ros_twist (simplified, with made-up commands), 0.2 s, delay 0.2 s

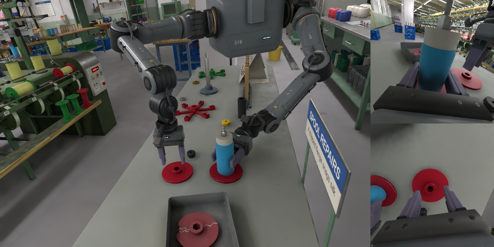R 455 -455 61, 0 0 -100, -23 -97 0, 56. L 512 -293 62, 66 -75 -10, -75 -66 0, 61. Base. Camera 1118 -473 544, -88 10 -47, 18 98 -12

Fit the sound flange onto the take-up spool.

right_twist: {linear: {x: -0.003, y: 0.010, z: -0.072}, angular: {x: 0.01, y: 0.00, z: 0.07}}
right_gripper: {position: 0.056}
left_twist: {linear: {x: 0.000, y: 0.000, z: 0.000}, angular: {x: 0.00, y: 0.00, z: 0.00}}
left_gripper: {position: 0.051}
cmd_vel: {linear: {x: 0.000, y: 0.000}, angular: {z: 0.00}}
